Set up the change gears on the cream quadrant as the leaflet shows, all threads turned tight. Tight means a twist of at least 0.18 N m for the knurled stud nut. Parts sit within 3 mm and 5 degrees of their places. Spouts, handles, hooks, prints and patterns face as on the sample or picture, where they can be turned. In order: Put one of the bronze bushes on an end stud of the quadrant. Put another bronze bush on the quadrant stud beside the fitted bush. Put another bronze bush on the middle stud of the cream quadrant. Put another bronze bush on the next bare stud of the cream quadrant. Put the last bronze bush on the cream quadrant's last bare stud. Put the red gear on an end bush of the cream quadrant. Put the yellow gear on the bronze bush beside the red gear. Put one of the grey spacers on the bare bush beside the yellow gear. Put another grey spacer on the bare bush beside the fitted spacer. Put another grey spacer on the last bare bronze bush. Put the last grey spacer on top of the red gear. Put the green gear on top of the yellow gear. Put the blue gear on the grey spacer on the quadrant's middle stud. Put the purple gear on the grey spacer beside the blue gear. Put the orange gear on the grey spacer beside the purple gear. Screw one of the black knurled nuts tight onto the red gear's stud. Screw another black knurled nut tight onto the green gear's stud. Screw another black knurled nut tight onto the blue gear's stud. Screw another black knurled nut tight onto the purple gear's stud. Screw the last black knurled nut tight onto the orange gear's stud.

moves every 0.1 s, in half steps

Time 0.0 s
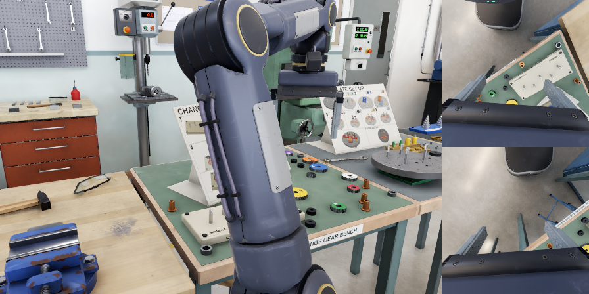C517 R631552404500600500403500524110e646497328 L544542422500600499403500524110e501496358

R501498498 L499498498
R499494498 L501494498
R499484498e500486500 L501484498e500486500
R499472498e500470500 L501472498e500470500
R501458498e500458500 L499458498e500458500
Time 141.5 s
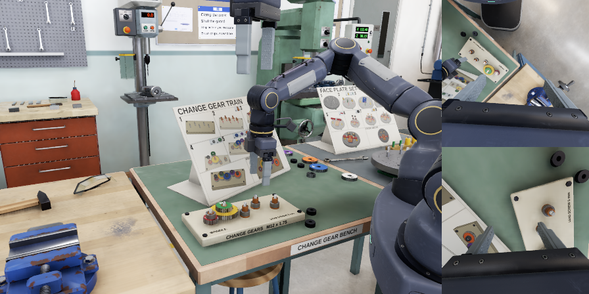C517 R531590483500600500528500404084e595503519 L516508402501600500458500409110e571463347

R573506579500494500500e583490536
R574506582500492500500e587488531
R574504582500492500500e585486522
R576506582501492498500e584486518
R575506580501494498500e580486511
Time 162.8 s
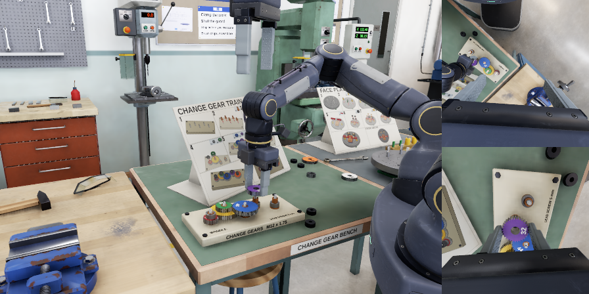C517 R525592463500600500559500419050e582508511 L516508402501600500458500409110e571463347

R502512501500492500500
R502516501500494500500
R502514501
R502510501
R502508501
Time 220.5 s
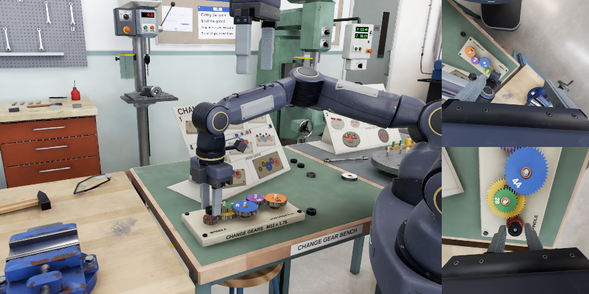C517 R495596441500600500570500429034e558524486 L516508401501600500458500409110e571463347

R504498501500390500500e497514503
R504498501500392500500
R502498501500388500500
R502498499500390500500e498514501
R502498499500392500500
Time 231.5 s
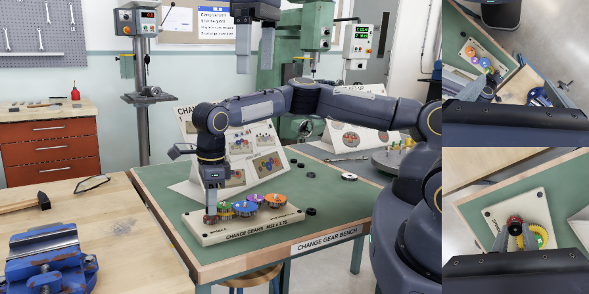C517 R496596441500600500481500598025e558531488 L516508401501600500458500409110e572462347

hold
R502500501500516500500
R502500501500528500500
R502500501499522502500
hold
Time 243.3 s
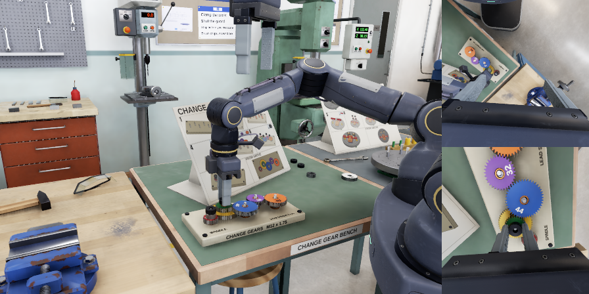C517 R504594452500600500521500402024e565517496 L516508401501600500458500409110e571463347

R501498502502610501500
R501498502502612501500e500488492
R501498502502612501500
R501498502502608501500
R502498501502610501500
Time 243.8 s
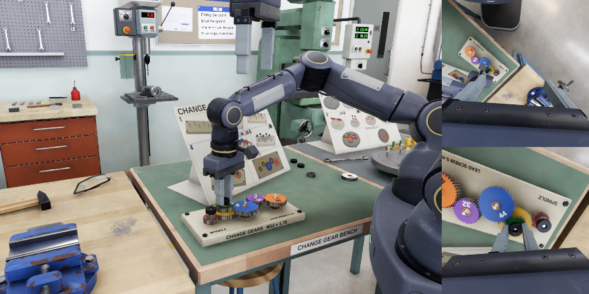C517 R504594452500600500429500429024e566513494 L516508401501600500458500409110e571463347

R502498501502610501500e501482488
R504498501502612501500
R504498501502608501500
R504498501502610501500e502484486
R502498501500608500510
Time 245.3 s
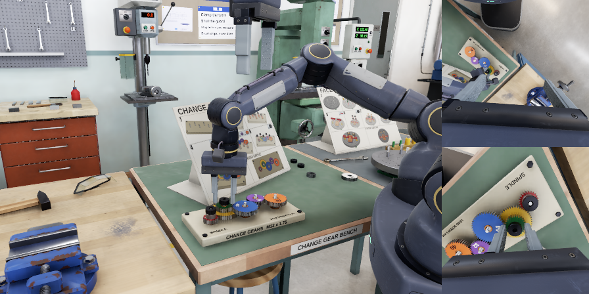C517 R504594452500600500400500499033e566509491 L516508401501600500458500409110e571463347

R502500499500388500500e497524516
R502500499500388500500
R504500501500388500500
R502498501500388500500e497522512
R502498499500386500500
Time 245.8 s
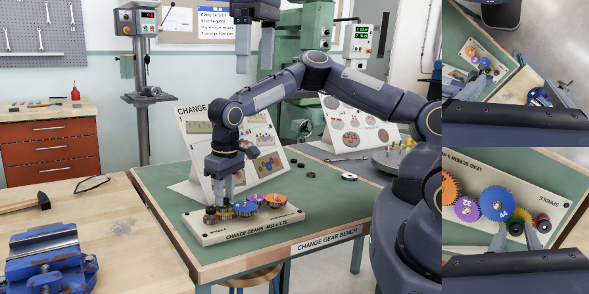C517 R504595452500600500448500415033e566514495 L516508401501600500458500409110e571463347

R502500501500386500500
R502498499500388500500e497522510
R502498499501390498500
R502500501500390500500
R502498501500386500500e498520508
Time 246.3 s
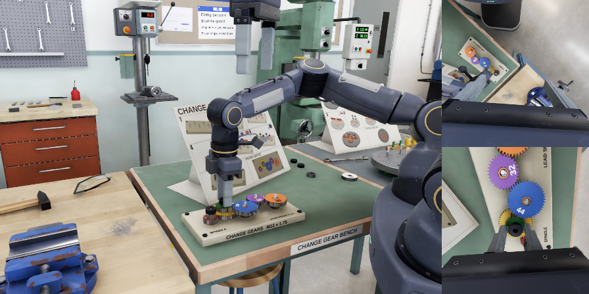C517 R504595452500600500546500411033e565519497 L516508401501600500458500409110e571462347

R502498499500390500500
R502498501500390500500
R502498501500390500500e498518506
R502500501500388500500
R502500501500388500500
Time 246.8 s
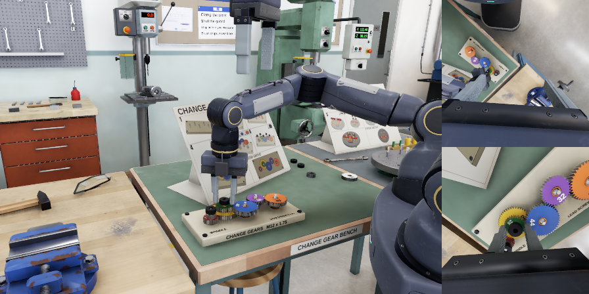C517 R504595452500600500600500491033e565523499 L516508401501600500458500409110e572462347

R502498501500386500500e499516504
R502498499500388500500
R502500499500388500500
R502498501500388500500e499514504
R502498501500390500500
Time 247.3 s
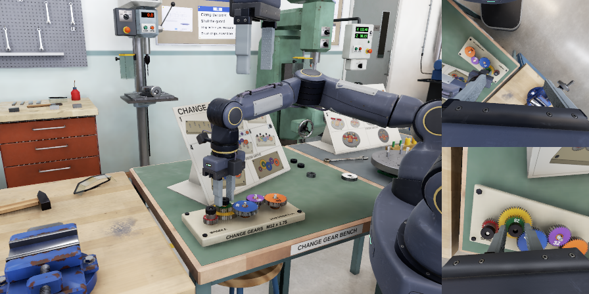C517 R504595452500600500560500580033e565526500 L516508401501600500458500409110e571463347

R502500501498388499500e499516504
R502500499500392500467
R502498499500406500500e499512502
R502498499500426500500
R502500501500458500500
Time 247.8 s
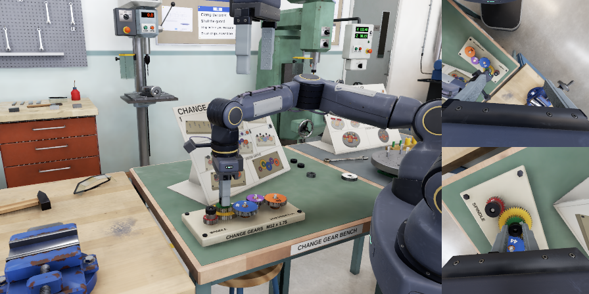C517 R504595452500600500477500597025e565529500 L516508401501600500458500409110e572462347

hold
hold
hold
hold
hold
R502500501500526500500
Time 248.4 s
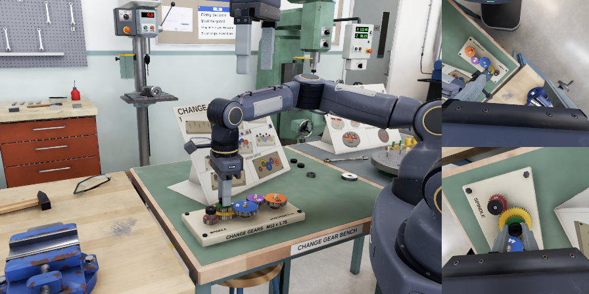C517 R504595452500600500470500596025e565529500 L516508401501600500458500409110e571462347

R502500501500556500500e500502500
R502500501500586500500
R502500501499602502500
R502500501499610502500e501490498
R502500501500610500500
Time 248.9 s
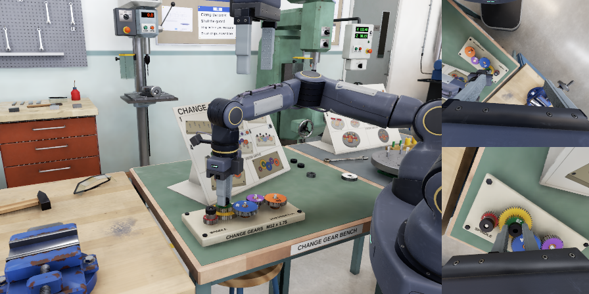C517 R504595452500600500553500585025e565527500 L516508401501600500458500409110e571463347

R502500501500612500500e501494498
R502500501500612500500
R502500501500612500500e499490496
R502500501500614500500
R502500501502612501500e501490496
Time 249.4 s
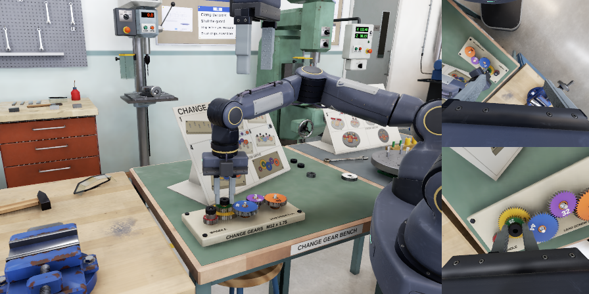C517 R504595452500600499600500500025e565524499 L516508401501600500458500409110e571462347

R502500501502612501500
R502500501500610500500
R502500501500614500500e500488494
R502500501500612500500
R502500501500612500500
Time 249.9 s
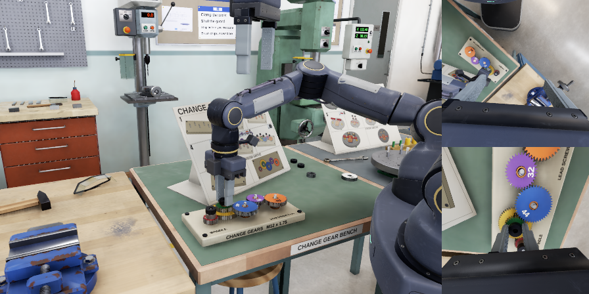C517 R504595452500600500553500415025e565520498 L516508401501600500458500409110e571463347

R502500501500614500500e500486492
R502500501500612500500
R502500501500612500500e498488491
R502500501500612500500
R502500501500610500500e500486492
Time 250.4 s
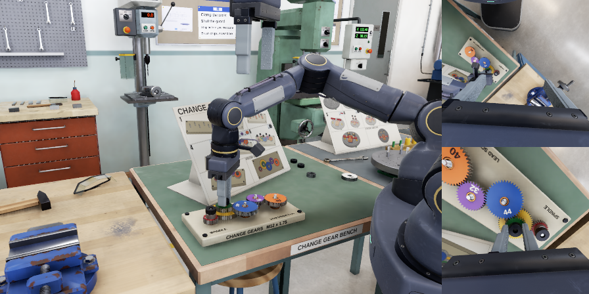C517 R504595452500600500456500410025e566515495 L516508401501600500458500409110e571463347

R502500501502612501500
R502500501502612501500e501484488
R502500501500614500500
R502498501500610500500
R502498501500614500500e500482485
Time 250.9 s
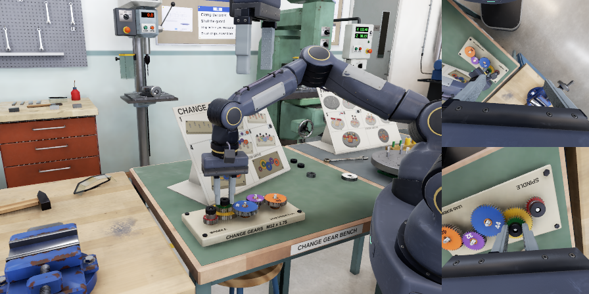C517 R504595452500600500400500490025e566510492 L516508401501600500458500409110e571463347

R502498501502612501500
R502498501502608501510e500484485
R502498501500592500506
R502498501500572500509
R502498501500542500500
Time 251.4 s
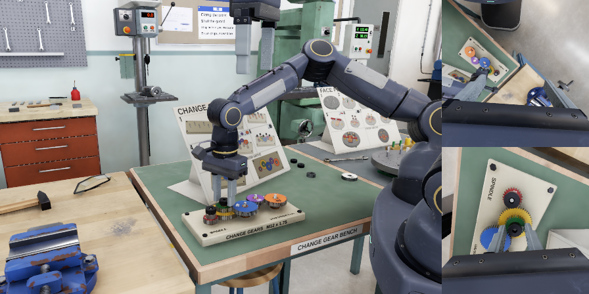C517 R504595452500600500425500566031e566506488 L516508401501600500458500409110e571462347

R502498501500512500500
R502498501500476500500
R502500499500444500500
R502500499500416500500e497520516
R504500501500398500500
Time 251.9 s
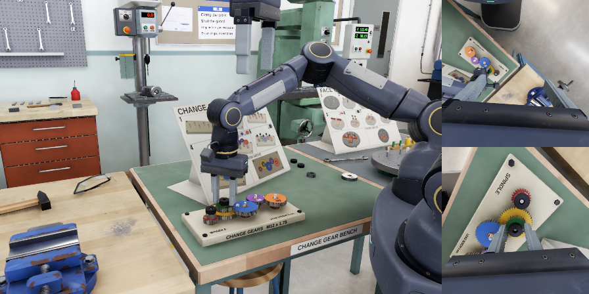C517 R504595451501600500407500537034e566508490 L516508401501600500458500409110e571462347

R504498501499390502500
R502498499500386500500e499524516
R502498501500386500500
R502500501500388500500
R502498501500390500500e498522514
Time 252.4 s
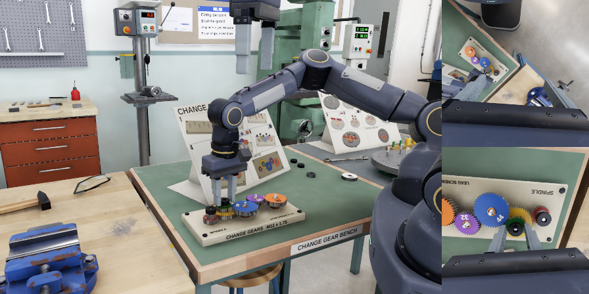C517 R504595452500600500425500433034e566512494 L516508401501600500458500409110e571463347

R502500499500388500500
R502500501500390500500
R502498501500390500500e497520510
R502498499500388500500
R502500501500388500500
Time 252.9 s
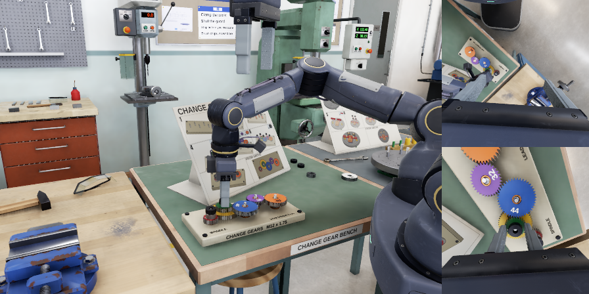C517 R504595452500600500506500400034e566518497 L516508401501600500458500409110e572462347

R502500501500386500500e498522508
R502498501500388500500
R502498501500388500500
R502498501500390500500e498518506
R502500501500388500500
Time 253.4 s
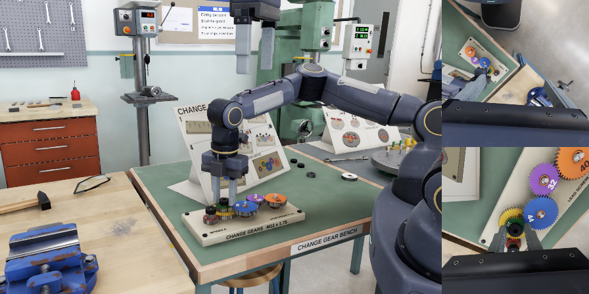C517 R504595452500600500592500461034e565522498 L516508401501600500458500409110e571463347

R502500501500386500500
R502498499500388500500e497518503
R502498499500390500500
R502498501500386500500
R502498501500388500500e499516504
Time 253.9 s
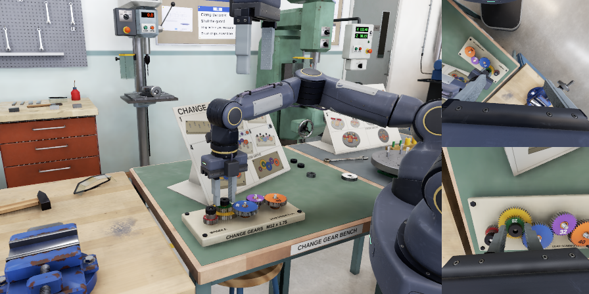C517 R504595452500600500581500559034e565525499 L516508401501600500458500409110e571463347

R502500499500390500500
R502500499500390500500
R502498501499388502500e501510504
R502498501500392500466
R502498501500404500500e498516501
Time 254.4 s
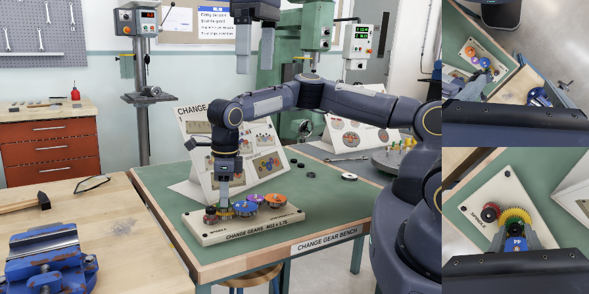C517 R504595452500600500496500600033e565528500 L516508401501600500458500409110e572463347

R502498499500426500500
R502500499498458499500
hold
R504500501500498500500
hold
hold
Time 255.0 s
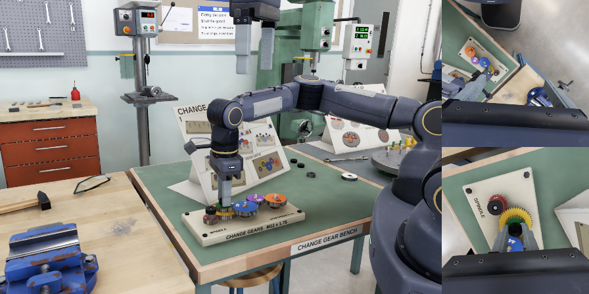C517 R504595452500600500470500595025e565530501 L516508401501600500458500409110e571463347

hold
R504500501500526500500
R504500501500556500500
R504500501500584500500e499496498
R502500501500600500500
